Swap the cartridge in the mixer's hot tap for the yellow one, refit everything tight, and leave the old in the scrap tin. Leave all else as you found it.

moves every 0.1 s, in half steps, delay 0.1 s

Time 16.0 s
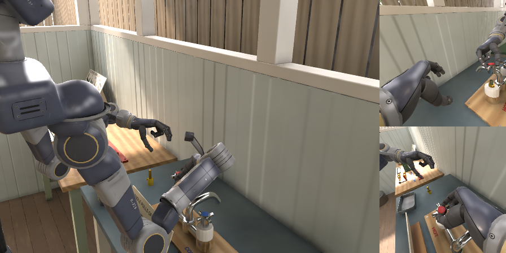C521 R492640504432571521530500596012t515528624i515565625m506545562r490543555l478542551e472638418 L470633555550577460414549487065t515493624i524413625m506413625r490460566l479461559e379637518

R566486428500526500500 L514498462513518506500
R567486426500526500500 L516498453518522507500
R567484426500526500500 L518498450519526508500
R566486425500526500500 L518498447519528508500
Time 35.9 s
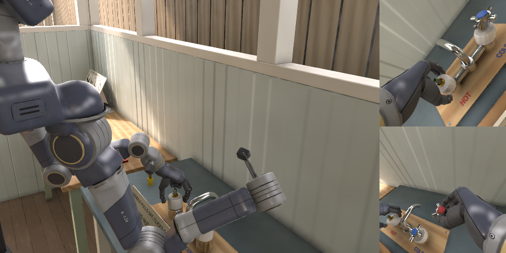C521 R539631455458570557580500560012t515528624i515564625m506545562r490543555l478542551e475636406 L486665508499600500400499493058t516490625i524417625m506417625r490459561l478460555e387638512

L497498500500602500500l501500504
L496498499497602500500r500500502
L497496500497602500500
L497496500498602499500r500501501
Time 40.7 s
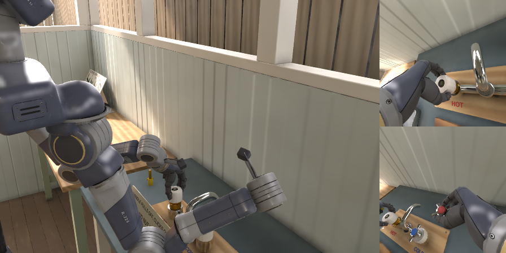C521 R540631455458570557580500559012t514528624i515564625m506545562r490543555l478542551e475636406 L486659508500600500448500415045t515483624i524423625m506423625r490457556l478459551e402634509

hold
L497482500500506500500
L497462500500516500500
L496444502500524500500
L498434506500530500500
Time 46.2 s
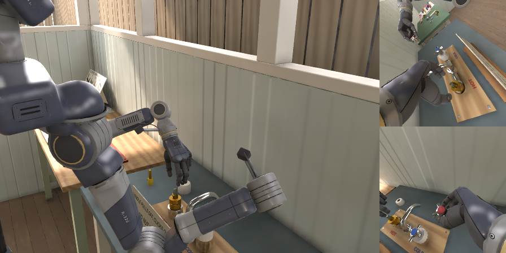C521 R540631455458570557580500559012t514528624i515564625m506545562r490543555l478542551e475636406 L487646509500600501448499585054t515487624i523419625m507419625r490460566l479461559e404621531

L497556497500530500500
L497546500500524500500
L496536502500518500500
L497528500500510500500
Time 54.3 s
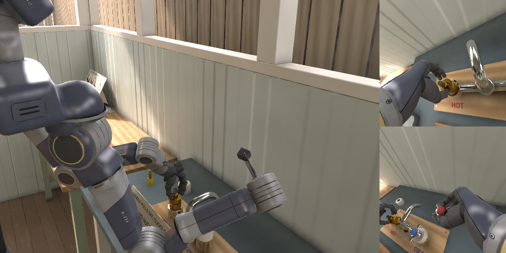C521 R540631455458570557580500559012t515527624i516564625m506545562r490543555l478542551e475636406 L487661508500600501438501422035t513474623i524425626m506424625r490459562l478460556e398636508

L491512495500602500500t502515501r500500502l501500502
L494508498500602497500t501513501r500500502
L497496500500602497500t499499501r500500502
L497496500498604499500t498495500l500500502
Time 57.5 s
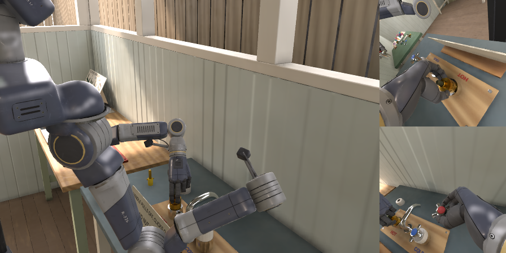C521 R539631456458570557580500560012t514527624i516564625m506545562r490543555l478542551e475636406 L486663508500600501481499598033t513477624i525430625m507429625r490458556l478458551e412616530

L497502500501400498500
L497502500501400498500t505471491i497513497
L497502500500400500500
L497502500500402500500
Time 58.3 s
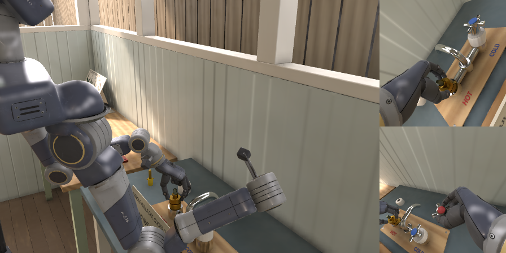C521 R540631455458570557580500559012t514527624i516564625m506545562r490543555l478542551e475636406 L486662508500600500401500487033t514477624i524430625m507429625r490457556l478458551e387638513

L497504500502400501500
L496502502500404500500t504478494i499510497m499511496
L496502502503422500500t501492499i500504499m500504499
L497502500502448501500t499501500i500499500m500499500e543486499
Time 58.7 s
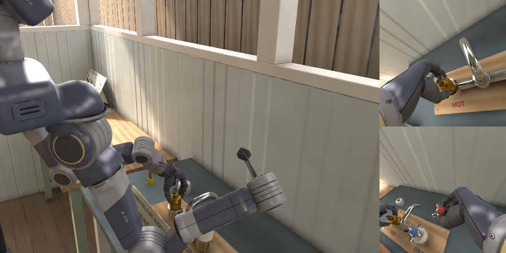C521 R540631455458570557580500559012t514527624i516564625m506545562r490543555l478542551e475636406 L487662508500600499434500425033t515478624i524430625m506429625r490457556l478458551e395637508

Rt506538484 L497502500502488501500t499502500i499498500m500498500
L496500502502526501500t500503500i499497500m500497500
L494500500500564500500t500503500i500496500m500496500
L496500499499590502500t501505500i500495500m500495500r500502503l501502503
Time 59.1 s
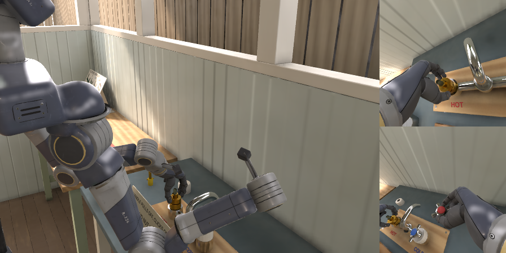C521 R540631455458570557580500559012t515527624i516564625m506545562r490543555l478542551e475636406 L487663508500600500433500426040t514481625i523427625m506426626r490457556l478458551e398636508

L497498500500600500500t501503500m500497500r500503504l500501503
L497498500498602499500m500499500r500500505l501502506
L499498502498602499500r500500503l500501503e488486542
L499498502501602498500t500499500l501502503
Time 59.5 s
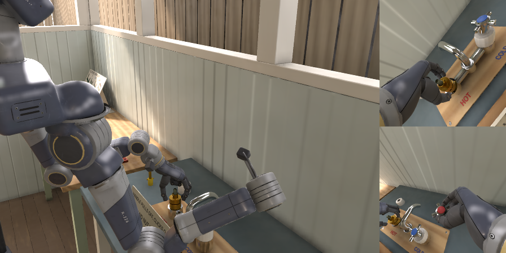C521 R539631455458570557580500560012t515527624i516564625m506545562r490543555l478542551e475636406 L486663507499600500400499493047t515484625i524422625m506422626r490459561l478460555e388638511

L499498502500602500500r500500502l501501503
L497498500497602500500r500500502
L496498502497602500500r500500502
L497498500500604500500r500500502l500500501
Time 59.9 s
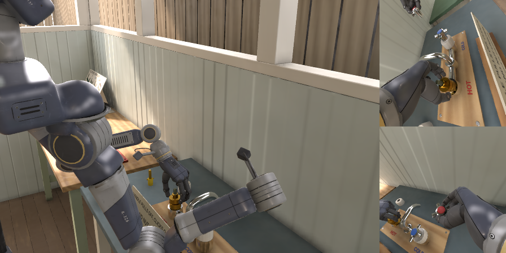C521 R540631456458570557580500559012t515527624i516564625m506545562r490543555l478542551e475636406 L486663508500600501424499565046t515484625i524422625m506422626r490459563l479461559e393631524

L498496499500604500500
L498496499500602500500r500501501
L498496499498602499500r500501501
L497496500497598500500t500495500i500504500m500505500
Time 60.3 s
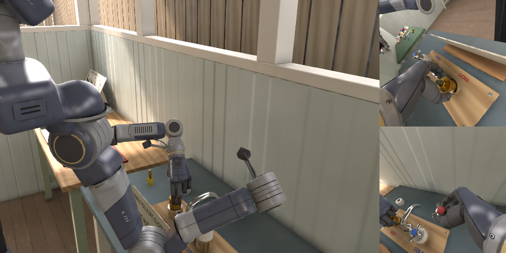C521 R540631456458570557580500559012t515527624i516564625m506545562r490543555l478542551e475636406 L486663508500600501493499600046t515484625i524422625m506422626r490459565l479461559e410617531

L497498500500578500500i500510500
L496498499500552500500t500495500i500505500m500506500
L494498500500526500500t500500499i500505500m500506500
Lt500499500i500501500m500501500
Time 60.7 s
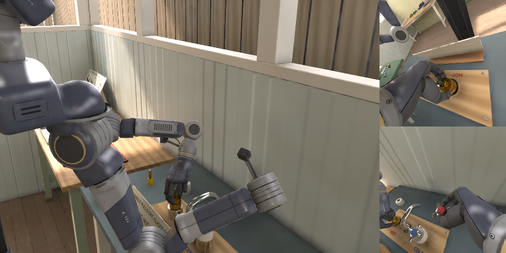C521 R540631455458570557580500559012t515527624i516564625m506545562r490543555l478542551e475636406 L487663508500600500543500590038t515481625i524428626m506428626r490460566l479461559e426604525

Lt501488498i499507499m500504498r500500499l500499499
L496500502t501479495i499510497m500508496r500500497l501500497
Lt502479495i499511497m500509497l501500497
Lt502479495i499512497m500510497r500500497l501499497
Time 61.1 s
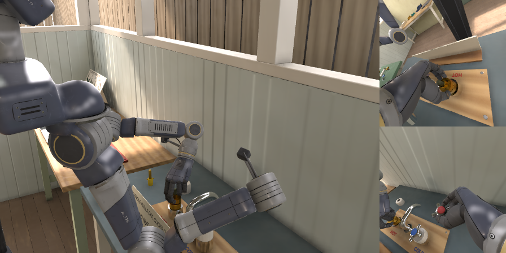C521 R540631455458570557580500559012t515527624i516564625m506545562r490543555l478542551e475636406 L487663508500600500544500590034t515478624i524429625m506429625r490460564l479461557e427604524

L496500499500486500500t502480495r500500497l501500497
L494500500500460500500l500500498
L496500502500434500500t503477494i498513497r500500497l500500498e440546534
L496500502500416500500t504475493i498514497m499511497l500499498
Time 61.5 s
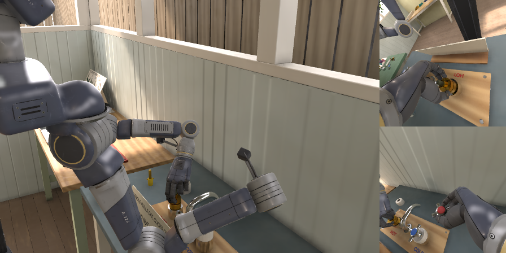C521 R540631455458570557580500559012t515527624i516564625m506545562r490543555l478542551e475636406 L487663508500600500524500597034t514478624i524429625m507430625r490460560l479461554e423607527

L494500500501406498500t504472492i498516496m499513496r500499497
L494502500501400498500l500499498
L496502502498400499500t505472492
L496502502498400499500r499499499l500499499
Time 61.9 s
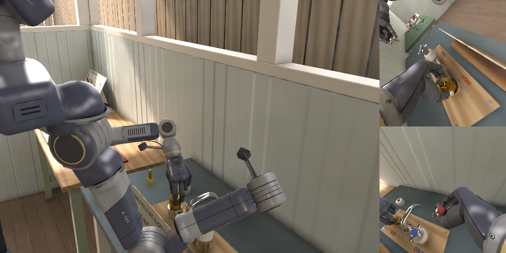C521 R540631455458570557580500560012t515527624i516564625m506545562r490543555l478542551e475636406 L487663508500600501455499589033t513478624i525430625m506430625r490459557l479460552e405622530

L497502500500400500500
L496502499500402500500
L496502499500402500500t505472491r500498499l500499500
L496502499500400500500
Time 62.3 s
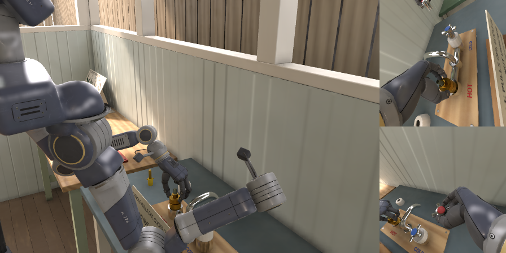C521 R540631455458570557580500559012t515527624i516564625m506545562r490543555l478542551e475636406 L487662508500600500406500534033t514477624i525430625m506430625r490458557l478459551e390634521

L496502499502400501500e494516458
L496502499502402501500
L496502499501402498500
L497502497501400498500
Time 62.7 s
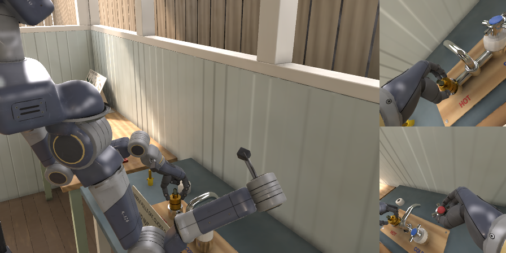C521 R540631455458570557580500559012t515527624i516564625m506545562r490543555l478542551e475636406 L486662508500600500408500460033t515477624i525429626m506430625r490457556l478458551e389638512

L498502499502412501500t502486497i498509498m500507498
L498502499502434501500t500500501i500501500m500501500
Lt500501500i500498500m500498500
L496500499500508500500t501502500i500497500m500497500
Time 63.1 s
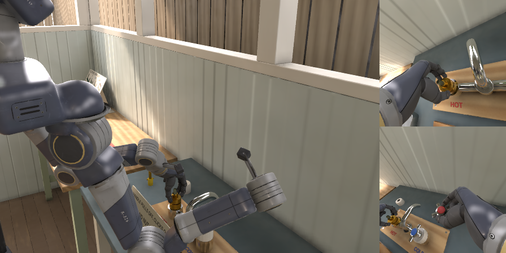C521 R540631455458570557580500559012t515527624i516564625m506545562r490543555l478542551e475636406 L487662508500600500444500417036t514480625i525429626m506429625r490457556l478458551e399635508

L496500499500546500500t501502499i500496500m500496500e470510514
L496500499500578503500t501505500i500495500m500494500r500501502l500501501
L494500500500596500500t500504500i499496500r500500504l501502505
L497500500500602500500t500502500m501498500r500501504l500501503
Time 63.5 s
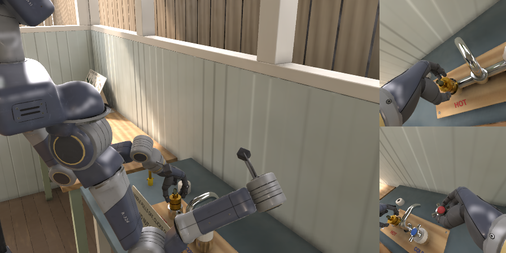C521 R540631455458570557580500559012t515527624i516564625m506545562r490543555l478542551e475636406 L486663508499600500415499447045t515483624i525424626m506423625r490458557l478459552e393637510

L497498500500602500500r500503504l501502503
L499498502498602499500r500502504l501502503
L499500502498602499500r500501505e515468560
L497498500500602500500
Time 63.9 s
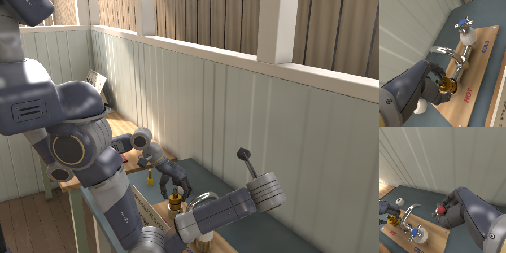C521 R540631455458570557580500559012t515527624i516564625m506545562r490543555l478542551e475636406 L486663508500600500402499522047t515484624i524422626m507422625r490460563l479461557e388637516

L497498500500602500500l500500502
Rt504538483 L497498500499602502500r500500501
L497496500499602502500
L498496499497604500500l500499501
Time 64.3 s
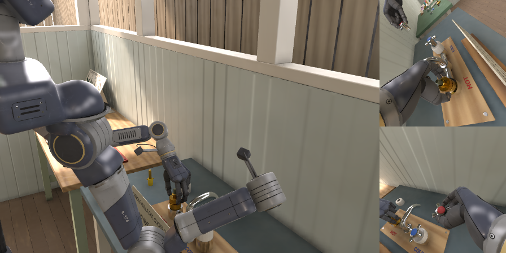C521 R540631456458571557580500559012t515527624i516564625m506545562r490543555l478542551e475636406 L486663508499600501446499584047t515484624i524422626m507422625r490460566l479462559e398626529

L498498499498602499500
L497498497500602500500
L497498497500590500500t500492500i499506500m500508500
L497496500500566500500t500490500m500510500
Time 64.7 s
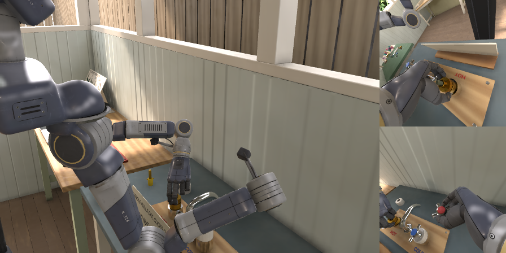C521 R540631456458570557580500559012t514527624i516564625m506545562r490543555l478542551e475636406 L487663508500600501521500598046t515484624i524423626m507423625r490460566l478461560e418611530

L496498502500538500500t500496500i500506500m500505500
L494498500500516500500t500502500i500506500m500500499
Lt500490498i500506499m500505498r500500499l500500499
Lt501478495i499509498m499510497r500500497l501500497
